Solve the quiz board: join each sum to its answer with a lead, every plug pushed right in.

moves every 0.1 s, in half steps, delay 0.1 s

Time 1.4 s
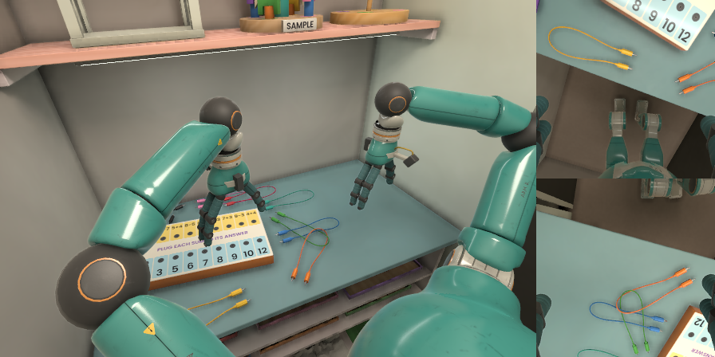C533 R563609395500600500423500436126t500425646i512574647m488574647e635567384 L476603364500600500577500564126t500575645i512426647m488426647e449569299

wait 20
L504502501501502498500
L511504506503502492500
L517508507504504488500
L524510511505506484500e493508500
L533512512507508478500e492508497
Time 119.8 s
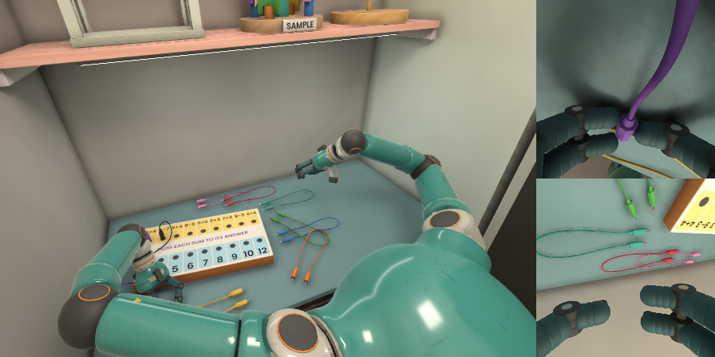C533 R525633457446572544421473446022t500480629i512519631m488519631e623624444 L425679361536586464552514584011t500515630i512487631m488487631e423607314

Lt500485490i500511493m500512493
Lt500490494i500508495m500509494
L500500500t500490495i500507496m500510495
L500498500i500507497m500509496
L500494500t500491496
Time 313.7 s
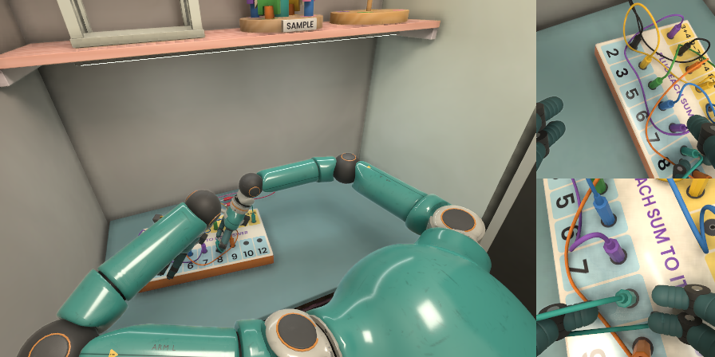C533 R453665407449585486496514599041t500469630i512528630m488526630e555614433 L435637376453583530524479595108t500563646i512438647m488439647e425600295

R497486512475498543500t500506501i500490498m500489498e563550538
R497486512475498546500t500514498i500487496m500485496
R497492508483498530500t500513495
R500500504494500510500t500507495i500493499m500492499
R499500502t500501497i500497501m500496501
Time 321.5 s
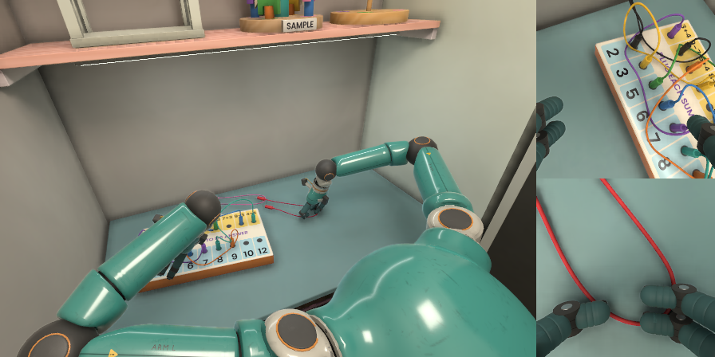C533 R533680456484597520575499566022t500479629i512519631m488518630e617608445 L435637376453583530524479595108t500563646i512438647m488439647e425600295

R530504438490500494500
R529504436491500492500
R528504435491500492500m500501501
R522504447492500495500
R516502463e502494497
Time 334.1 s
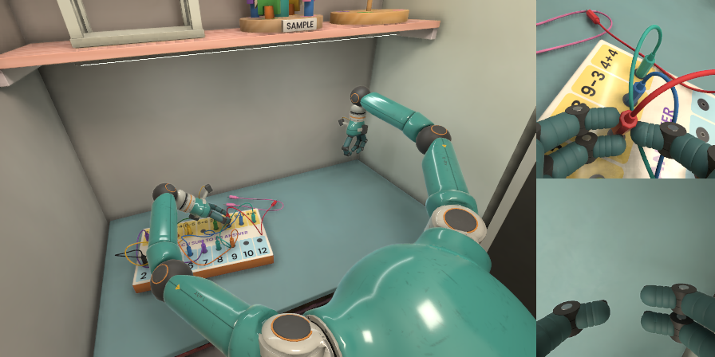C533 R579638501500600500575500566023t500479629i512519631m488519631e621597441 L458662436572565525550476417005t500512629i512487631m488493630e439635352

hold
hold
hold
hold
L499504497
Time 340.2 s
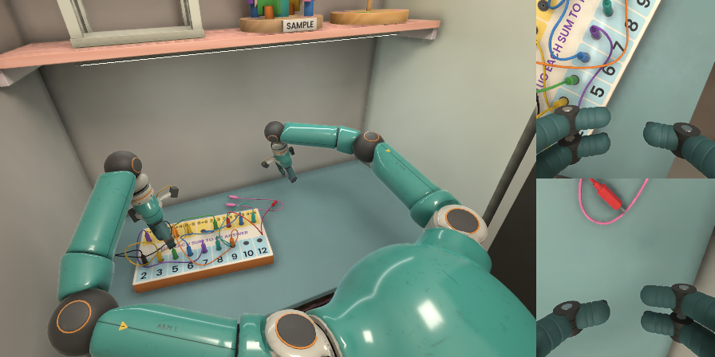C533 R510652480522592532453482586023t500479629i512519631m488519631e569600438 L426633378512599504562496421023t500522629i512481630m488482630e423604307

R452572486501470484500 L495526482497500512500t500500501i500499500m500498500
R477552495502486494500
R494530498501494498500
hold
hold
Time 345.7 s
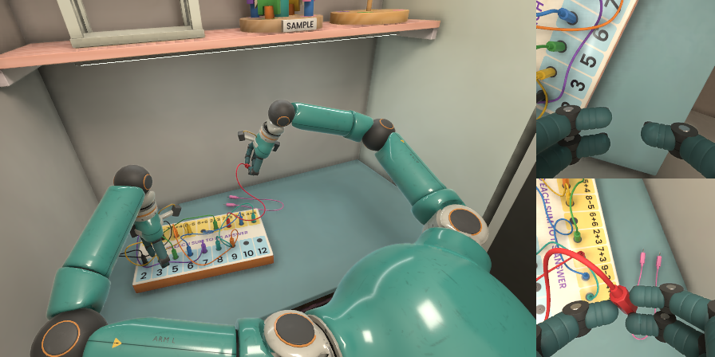C533 R478617441452584525499471596006t500486630i512511631m488507630e577589438 L424638372500600501562501421022t500520629i512482630m488481630e423604301

R460522439458520547500e520542520
R462536440457518546500e515556521
R465560447454516542500e515576524
R470572455456512539500e516588520
R482568469469506526500e510570514
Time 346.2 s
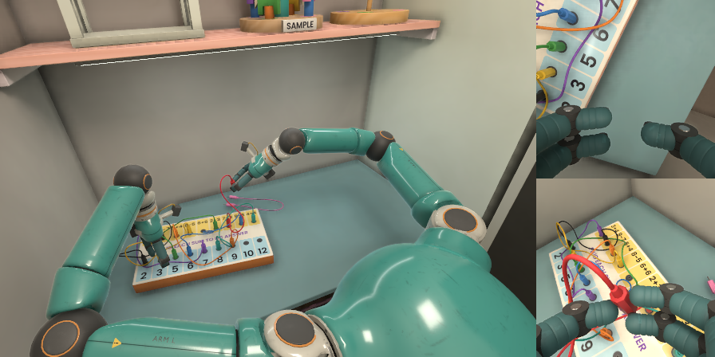C533 R467624423422563506521515597006t500486630i512511631m488507630e582603443 L424638372500600501562501421022t500520629i512482630m488481630e423604301

R492554486485502512500
R498528496
hold
R500500500500500500500
hold
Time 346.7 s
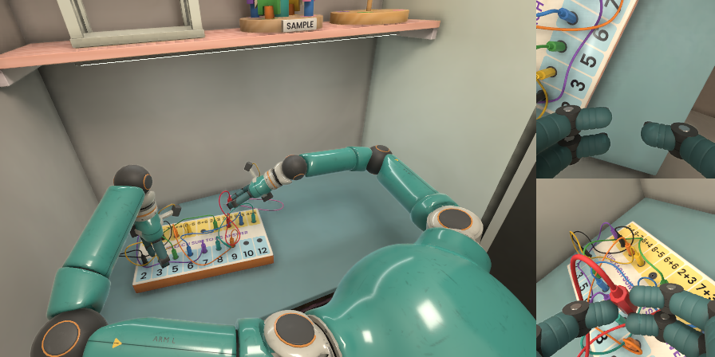C533 R464635419415553500520532592006t500486630i512511631m488507630e583614445 L424638372500600501562501421022t500520629i512482630m488481630e423604301

hold
hold
hold
hold
hold
R517500487501500498500
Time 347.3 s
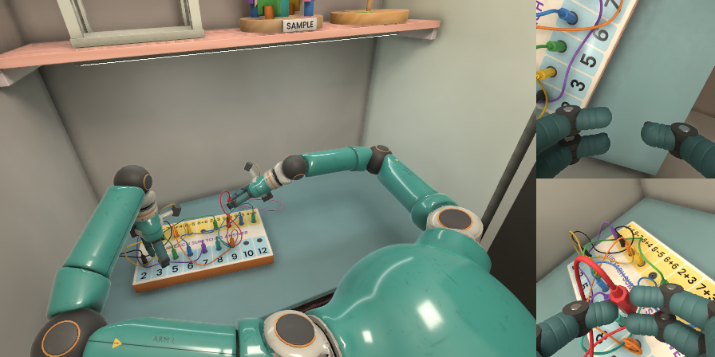C533 R464635419415553500520532592006t500486630i512511631m488507630e583614445 L424638372500600501562501421022t500520629i512482630m488481630e423604301

R538502474503500495500
R544518469505500489500
R540536471505500484500
R523560482506500487500e503510502 L498500499
R509576494e499530502
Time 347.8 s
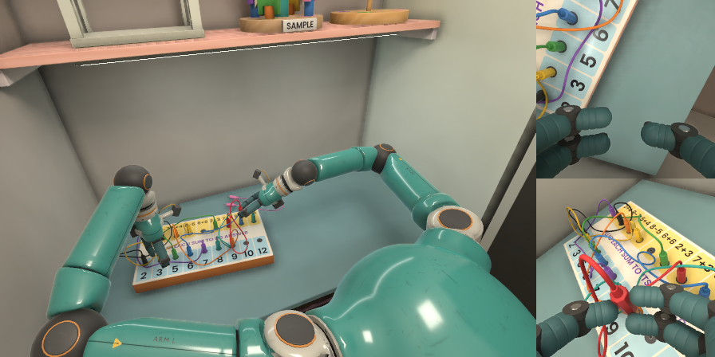C533 R474641412420560502523527594006t500486630i512511631m488507630e587613446 L424638372500600501562501421022t500520629i512482630m488481630e423604301

R501582498e497544501
R500582500499500497500
R500566500
R500548500
R500524500e501528498
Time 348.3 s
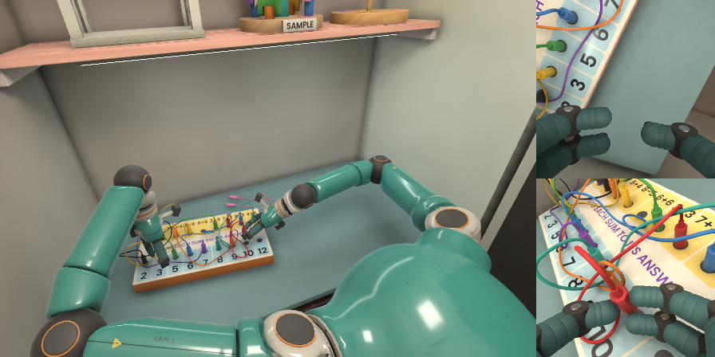C533 R474661412421562502523526594006t500486630i512511631m488507630e586624446 L424638372500600501562501421022t500520629i512482630m488481630e423604301

hold
R500500500
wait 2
R500502500
R501504498
R501506498
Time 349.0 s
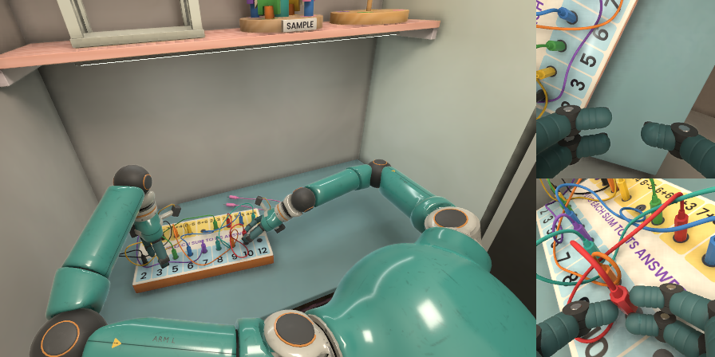C533 R474663412421562503523526594006t500486630i512511631m488507630e586628446 L424638372500600501562501421022t500520629i512482630m488481630e423604301

R501508498t500502499i500496498
R500508500500500496500t500505498i500494497m500498499
R500506500502500489500t500507496i500492496m500496498
R500504500502500482500
R503504499500500474500t500508496i500491495m500496498
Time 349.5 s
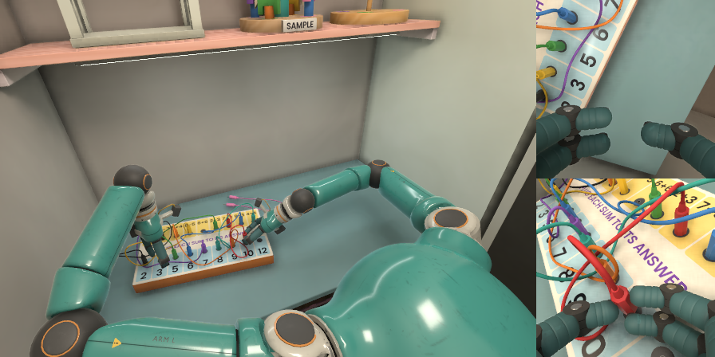C533 R474665412424565503524524594005t500486630i512511631m488505629e585628446 L424638372500600501562501421022t500520629i512482630m488481630e423604301

R501504498499500471500
R500504500500500469500
R500504500500500469500i500490495e456464486
R499502497499500471500
R501500498500500481500
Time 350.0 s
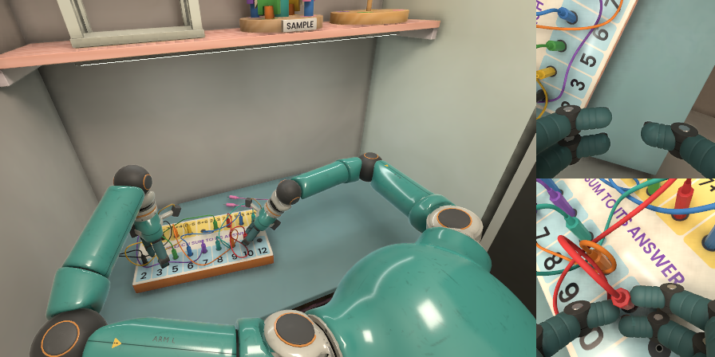C533 R475666412443582504529516594003t500487630i512511631m488502627e575619443 L424638372500600501562501421022t500520629i512482630m488481630e423604301

R501500498500500493500
R500502500t500509495
hold
Rt500508495
hold
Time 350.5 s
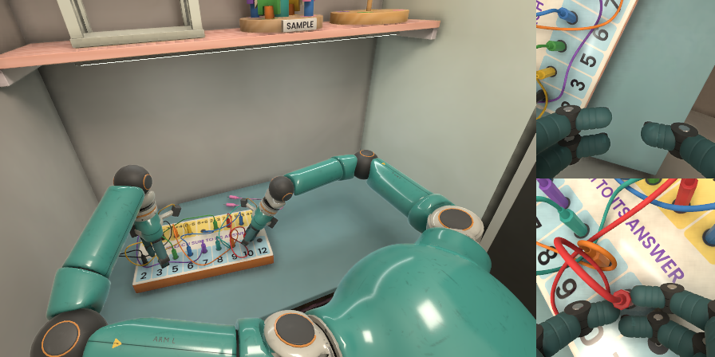C533 R475667412450587504531514594002t500487630i512512631m488502627e572616442 L424638372500600501562501421022t500520629i512482630m488481630e423604301

R500502500
R502506501497500501500
R502512501i500489494
R502518501t500510494i500488493m500498499
R500522500t500512492i500486492m500497498
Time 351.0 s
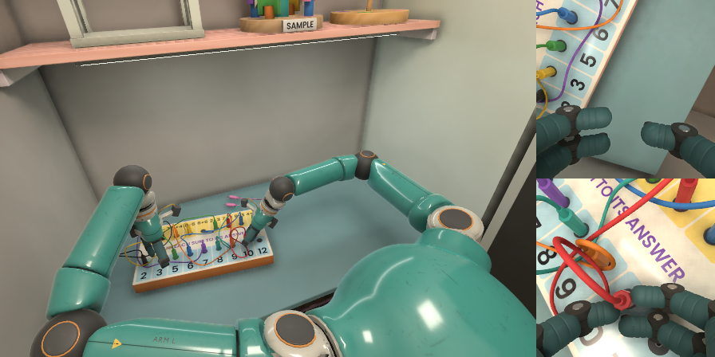C533 R475667412450586503531515594002t500487630i512512631m488502627e573617442 L424638372500600501562501421022t500520629i512482630m488481630e423604301

R500522500t500513491i500485491m500496497
R502520501t500514491i500483491m500496498
Rt500513492i500485492
R502514501t500505497i500493497m500499500
R502508501t500499500i500500501m500502500
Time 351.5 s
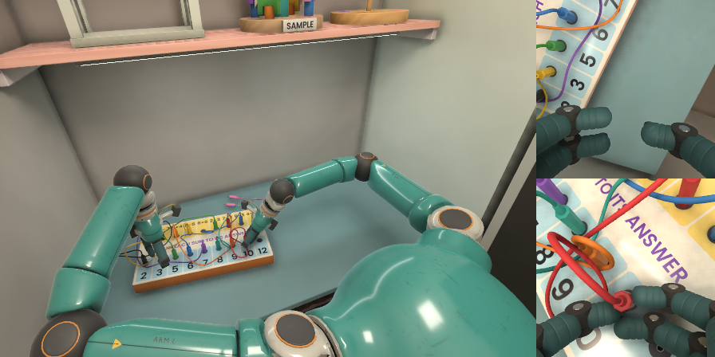C533 R475669411449586503530515594001t500488629i512512631m488498625e573618442 L424638372500600501562501421022t500520629i512482630m488481630e423604301

R502502501t500498500i500502500m500503500
R502492501500500500500t500497500i500504500m500505500
R500482500t500496500i500505500m500505501
R500474500501500503500t500490500i500510500m500517503
R500476504498500518500t500485501i500514500m500520504e525496509
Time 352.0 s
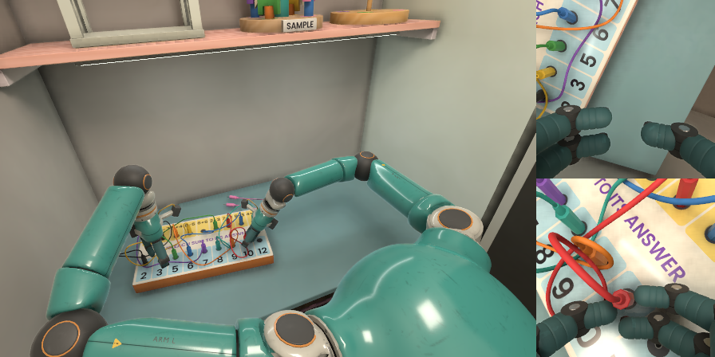C533 R475667412450586503531515594008t500484629i512515631m488503626e573618442 L424638372500600501562501421022t500520629i512482630m488481630e423604301

R498480511495500537500t500489501i500510499m500519503
R500486514495500549500m500513502
R500486512496498552500i500502500m500508501
R501490506496498536500
Rt500500499
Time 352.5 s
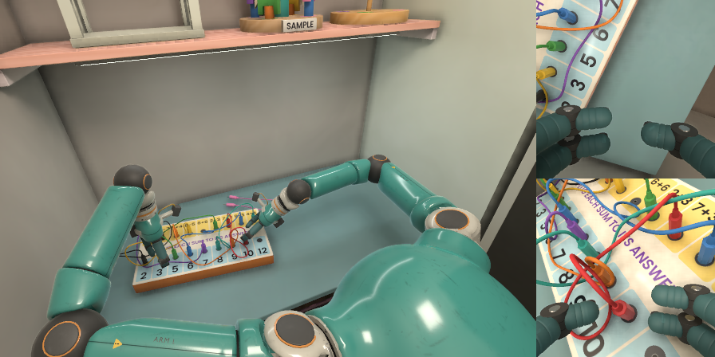C533 R474661414424565499523528593039t500471630i512528630m488526630e587625446 L424638372500600501562501421022t500520629i512482630m488481630e423604301

hold
hold
R509486501 L501482503
R523468501 L502458508
R540442500e537458505 L508430529e507468545
